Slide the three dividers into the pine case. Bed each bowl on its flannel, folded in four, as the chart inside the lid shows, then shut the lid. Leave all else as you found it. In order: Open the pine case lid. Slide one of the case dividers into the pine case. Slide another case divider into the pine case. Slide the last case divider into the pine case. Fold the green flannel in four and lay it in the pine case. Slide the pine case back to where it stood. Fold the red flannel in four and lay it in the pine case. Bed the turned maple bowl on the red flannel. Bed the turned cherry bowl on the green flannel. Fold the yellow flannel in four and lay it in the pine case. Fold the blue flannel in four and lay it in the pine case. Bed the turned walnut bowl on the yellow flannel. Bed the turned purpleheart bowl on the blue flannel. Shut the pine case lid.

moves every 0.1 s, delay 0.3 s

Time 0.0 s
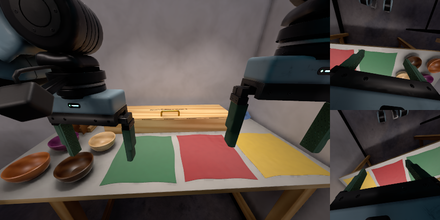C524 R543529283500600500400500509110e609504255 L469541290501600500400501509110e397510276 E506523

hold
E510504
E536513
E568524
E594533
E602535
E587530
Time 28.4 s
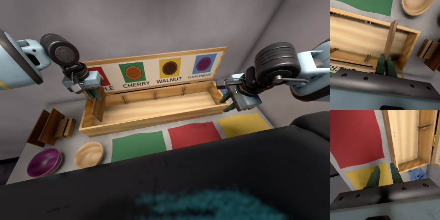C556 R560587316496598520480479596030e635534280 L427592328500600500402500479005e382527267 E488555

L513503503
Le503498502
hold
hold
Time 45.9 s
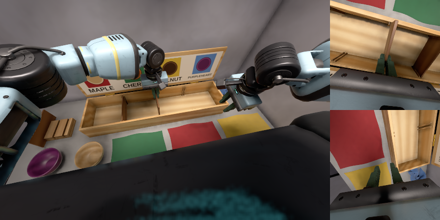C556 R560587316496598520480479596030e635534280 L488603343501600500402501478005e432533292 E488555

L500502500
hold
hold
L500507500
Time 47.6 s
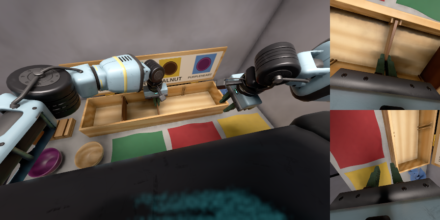C556 R560587316496598520480479596030e635534280 L488620344500600500402500478006e435544292 E488555

hold
L500502499500500500515
L500498499e500495500
L500489499e498489500
L500476499
L495469496
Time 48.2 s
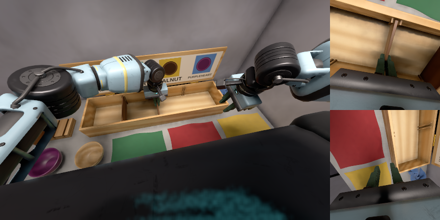C556 R560587316496598520480479596030e635534280 L488620344500600500402500478008e435544292 E488555

L489464495
L477473493
L465484490e465484493
L456493489e458488489
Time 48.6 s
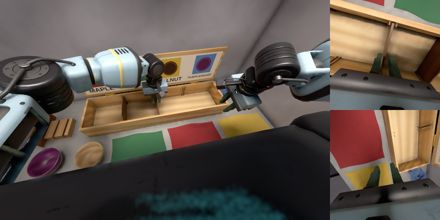C556 R560587316495598520480479596030e635534280 L487611343500600500402500478020e432537292 E488555

L453496488499500500503e457492486
L451498487e457495483
R499500500 L451498488e459495481
R494504499 L450499488e460496479
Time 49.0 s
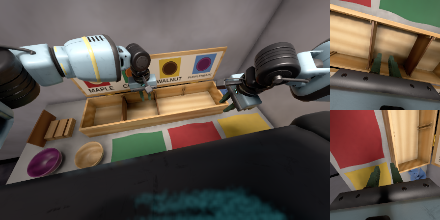C556 R560587316495598520480479596030e635534280 L473603338500600501402500478020e417530289 E488555

R487508497 L451499488e463497478
R480511495 L451497489
R474514493e481497525 L451498488
R471516493 L451498488
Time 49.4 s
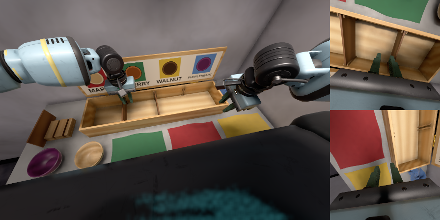C556 R559587316495598520480479596030e635534281 L451602332501600500402500478023e398528280 E488555

R471516493 L451498488
R471517493 L452499488
R471516492 L451498488e476499471
R472515491 L451498488e478498470
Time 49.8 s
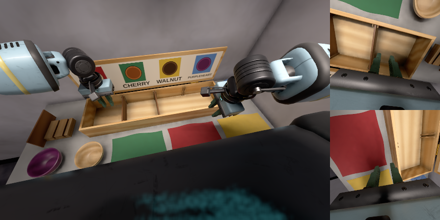C556 R548593314496598520480479596030e627533291 L430601327501600500402500478023e384528268 E488555

R473514489 L452498488e480501471
R473513486 L451499488e482502471
R474512484 L451499489
R475511482 L451500490
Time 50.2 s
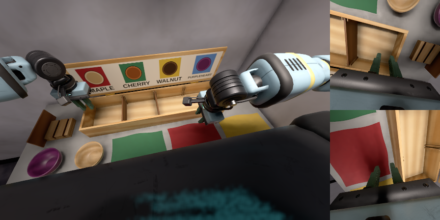C556 R536601310496598520480480596030e615536303 L408600321501600500402501478023e373528255 E488555

R476511479e465508516 L450503489
R476509479e462507514 L450502489
R476510479e463509513 L451502489
R476511478500500500500 L451502489
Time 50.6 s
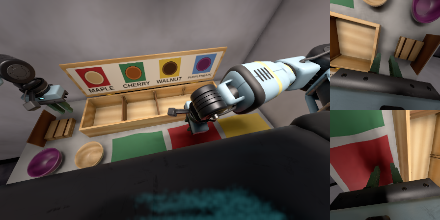C556 R524606303496598520480480596030e600540311 L387600315501600500402501478023e366530244 E488555

R477510479 L451503490
R481507484 L456508491e497504492
R487505488 L463514492e499502495
R494503493 L477519495501500501500
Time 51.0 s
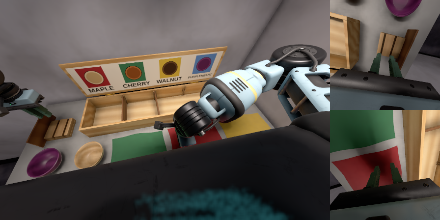C556 R514610293496598520480480596030e583544317 L365601310501600499402500478023e362532235 E488555

L490522498
L497522499
L499520500500500500500
L500520500
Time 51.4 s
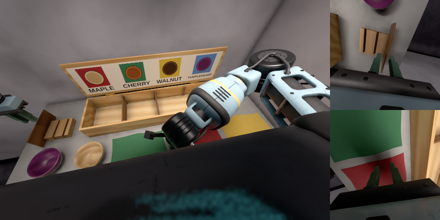C556 R508613287496598520480479596030e574547318 L349606306500600500402500478023e362534233 E488555

L501518500
L501511500
hold
hold
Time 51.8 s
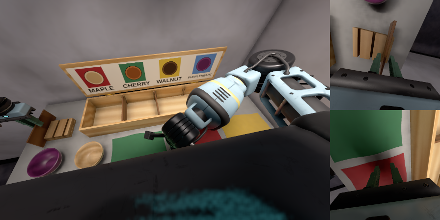C556 R508613287496598520480480596030e574547318 L348616306500600500402500478023e362538234 E488555

L500500500500500500477
hold
hold
hold
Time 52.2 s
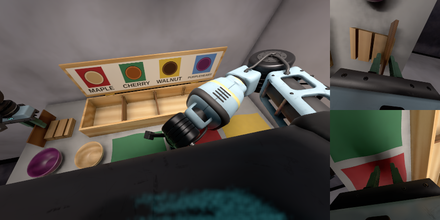C556 R508613287496598520480480596030e574547318 L348619306500600500402500478023e362539235 E488555

hold
hold
L500494501
L500488501
L500481500
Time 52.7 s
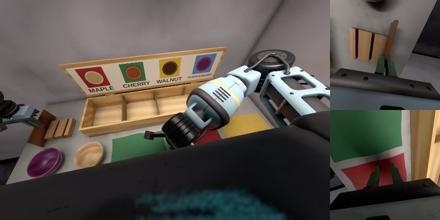C556 R508613287496598520480480596030e574547318 L348619306500600500402500478006e362539235 E488555

L500477499
L499474500
L500473500e499490497
L504467501e500486497
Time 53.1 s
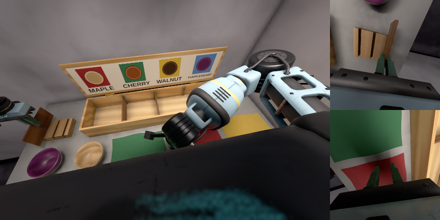C556 R508613287496598520480480596030e574547318 L348612306500600500402500479005e362537234 E488555

L510463502
L522467506
R500501500500500500500 L535480508499501500500
L543487511
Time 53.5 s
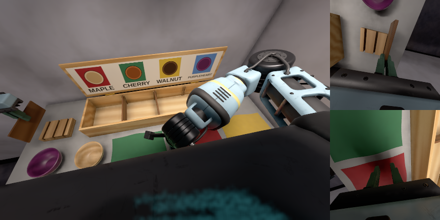C556 R508613287496598520480479596030e574548318 L349599306500600500402500478005e361533232 E488555

L547493510
L549498509e506493516
L550500509e507492517
L550500510e509494521
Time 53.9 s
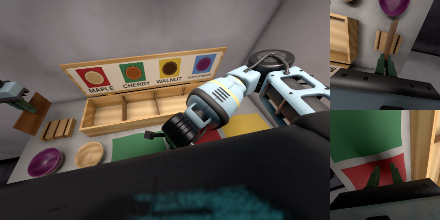C556 R507613288496598520480479596030e574547318 L365591311500600500402500479005e362530234 E488555

R500500500 L549500510e511494523
L550500510499500499500
L550500510
L550501509
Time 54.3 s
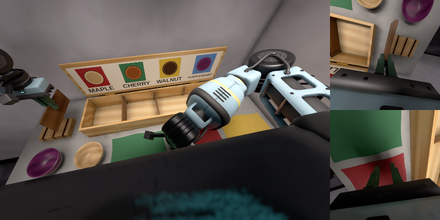C556 R508613287496598520480479596030e574547318 L387590315500600500402500479005e365526241 E488555

L549500509500500500500
L549500510e522494529
L549501510e524494529
L549500510e526494528
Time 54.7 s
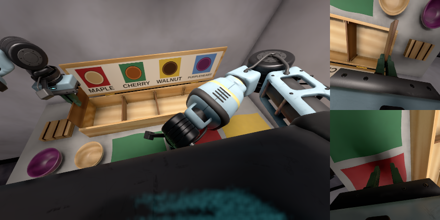C556 R508613287496598520480479596030e574547318 L409590320500600499402500479005e371525252 E488555

L549501509499500499500
L549500510
L550501510
L549500510500499500500e535498525
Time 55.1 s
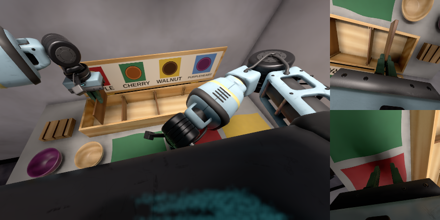C556 R508613287496598520480479596030e574547318 L431590325500600498402500479005e382522265 E488555

L549500509e536499523
L549499510500500500500e539500522
L549500510e540502520
L549500510e542502518
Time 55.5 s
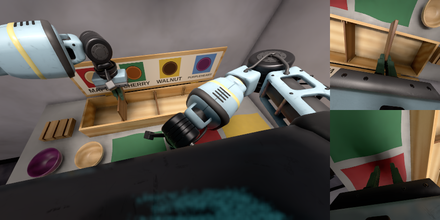C556 R508613287496598520480479596030e574547318 L453591329500600497402500478005e396522277 E488555

L548501509e542503515
L539500507500500499500e535504511
L528500505
L513500503
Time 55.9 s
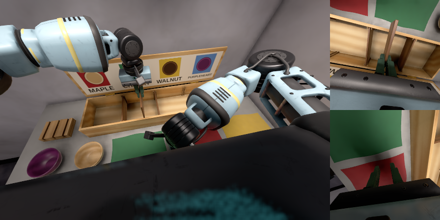C556 R508613287496598520480479596030e574547318 L474591334500600497402500478005e414523286 E488555

L504500501500500500500
hold
hold
hold
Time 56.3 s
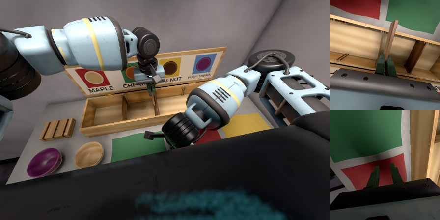C556 R507613287496598520480479596030e574547318 L484591336501600497402500478005e425524290 E488555

B500497500
B500491500
B500485500
B501479499
B501474499
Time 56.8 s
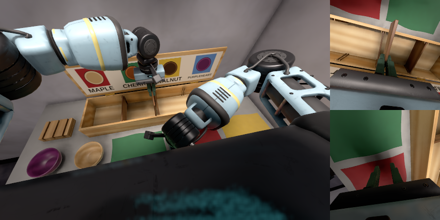C556 R508613287496598520480479596030e574547318 L485591336501600497402500478005e426524290 E489555

B501471499
B501468499
B501466499
B501465499
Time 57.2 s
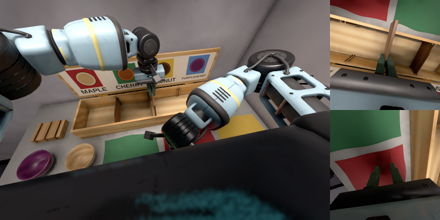C556 R508613287496598520480479596030e572547318 L484591336501600497402500478005e424524290 E489555

B501466499
B501468499
B501470499
B501474499
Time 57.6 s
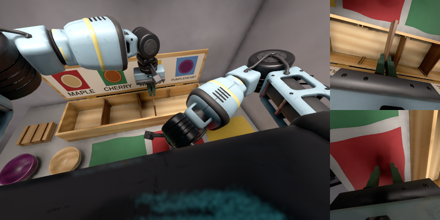C556 R507613287496598520480479596030e572547318 L484591336501600497402500478005e423524289 E488555

B501478500
B500483500
B500489500
hold
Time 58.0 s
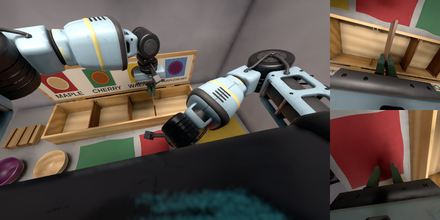C556 R507613287495598520480479596030e572547318 L484591336501600497402500478005e424524290 E488555

hold
hold
hold
hold
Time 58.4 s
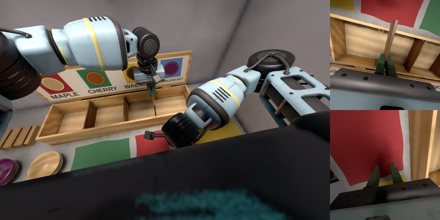C556 R507613287495598520480479596030e573547318 L484591336501600497402500478005e425524290 E488555

L503502503
L505504506
L509506509
L511507510
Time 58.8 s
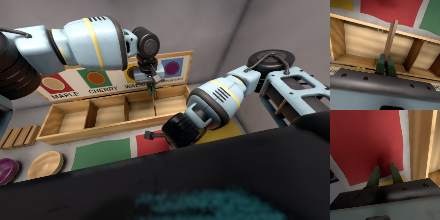C556 R507613287496598520480479596030e573547318 L484591336501600497402500478005e425524290 E488555

L511509510
L509510510500499500500
L506510506
L503508502
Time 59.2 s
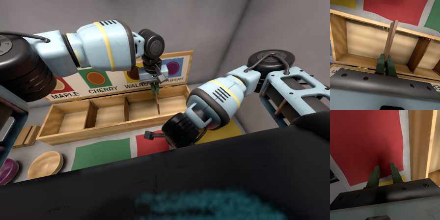C556 R508613287496598520480479596030e574547318 L488594340501600496402500478005e431527291 E488555

L500504501501500500500
hold
L500500500
hold
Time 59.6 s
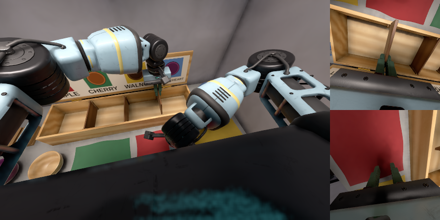C556 R508613287496598520480479596030e574547318 L491598342501600496403500477005e435531292 E488555

hold
L500502500
L500504500
L499504500
L499503501
L500502502
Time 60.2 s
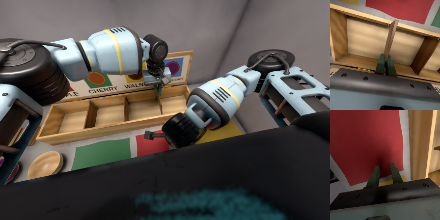C556 R508613287496598520480479596030e574547318 L491598343501600497403500477005e435531292 E488555

L500501503
hold
hold
hold
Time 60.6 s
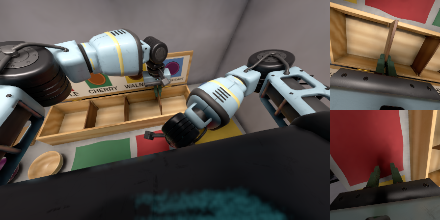C556 R508613287496598520480479596030e574547318 L490600343501600497403500478005e436532292 E488555

L500499501
L500500501
L500501501501500500500
L500502500502500501500
L500503500503500501500
L500504500
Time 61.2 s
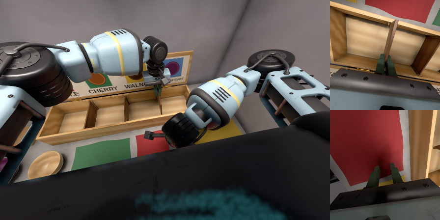C556 R508613287496598520480479596030e574547318 L490600344501600496403500477005e436532292 E488555

L499505501501500500500
L499506501
L499507501
L500509501
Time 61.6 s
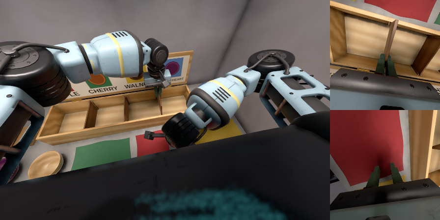C556 R508613287496598520480479596030e574547318 L490601343500600499403500478005e435532292 E488555

L500510501
L499510501e501502500
L499507501
hold
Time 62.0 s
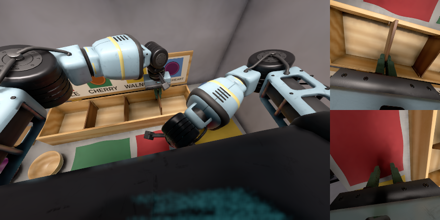C556 R508613287496598520480479596030e574547318 L490604343500600499403500478005e435534293 E488555

hold
L500500501
L500501501
L500507501
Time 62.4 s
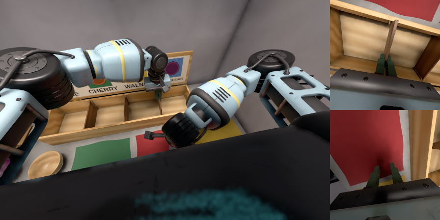C556 R508613287496598520480479596030e574547318 L490607343500600500403500478005e436535293 E488555

L500513501
L500517500
L500518500
L500516500
L500513500
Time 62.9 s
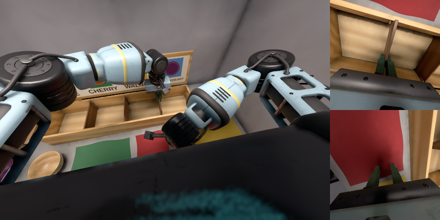C556 R508613287496598520480479596030e574547318 L490611343500600500403500478005e436537293 E488555

L500511500
L500509500
L500507500
L500505500
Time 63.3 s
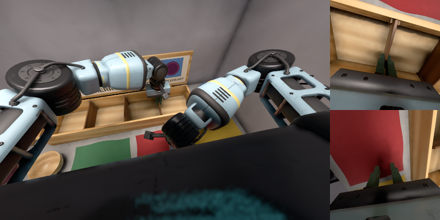C556 R508613287496598520480479596030e574547318 L490617343500600500403500478005e437541293 E488555

L500503500
L500502500
hold
L500502500
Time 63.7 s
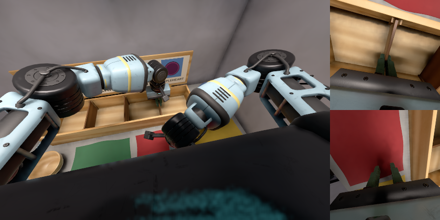C556 R508613287496598520480479596030e574547318 L490620343500600500403500477005e438543293 E488555

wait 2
R500501500 L500501500500500500515
R500501500499500500500 L500499500
R499502499 L500489500e498490500
R499502499498500500503 L499478498e495483500
R500502499 L497469493e488478499
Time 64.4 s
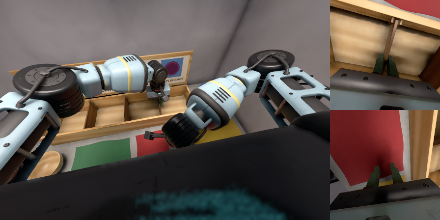C556 R508613287496598520479479596030e574547318 L490620343500600500403500478019e438543292 E488555

R500503499498500499500 L493465487500502500504e481475498
R499503498498500499500 L486471478500507500500e471476495
R499503498498500500500 L478479470499512500500e463480492
R499503498498500500500 L473486465499514500500e459484490
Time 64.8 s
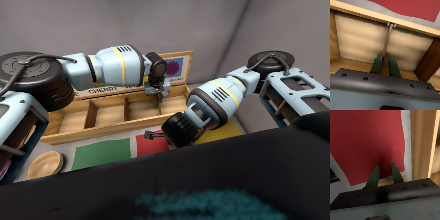C556 R507614287496598518479482596033e574548318 L489610341500600500402500478024e435537292 E488555

R500503499 L472490462499514500505e458486487
R500502500499500499500 L471491461499515500500e461487485
R499502499498500499500 L472492462500515500500
R499503498498500500500 L476497466499515500500
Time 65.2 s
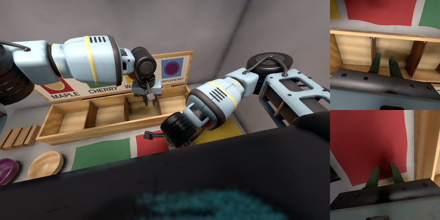C556 R507616286497599515479485597033e574549318 L480601327500600500400500495029e420527289 E488555

R500503499498500500503 L481502470499516500500
R500503499498500500500 L487507476499517500500
R499503499498500500500 L490511479499517500504
R499503499498500499500 L491513480500517500500
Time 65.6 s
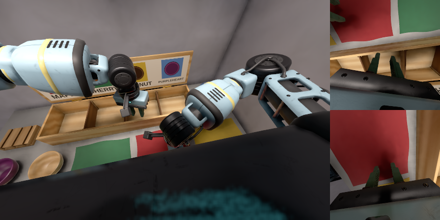C556 R507617286497599512479487597033e574550318 L469598312500600500402500518029e404523282 E488555

R500502499 L492512480500517500500
R500502499499500500500 L492512480499517500500e492503495
R500503499498500500500 L492512480500517500500e492502495
R499503499498500500500 L492512480500517500500
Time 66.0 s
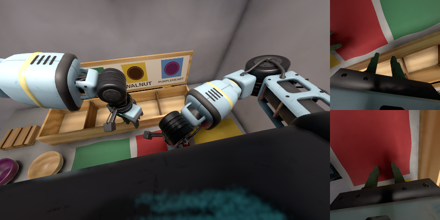C556 R507618285498600509479491597036e574551318 L465603302500600500410500543033e396525278 E488555

R499503499498500499503 L492513480500517500503
R499502499498500499500 L492512481500517500500
R500503498498500500500 L492512480500517500500
R500503499498500500500 L492512481500517500500
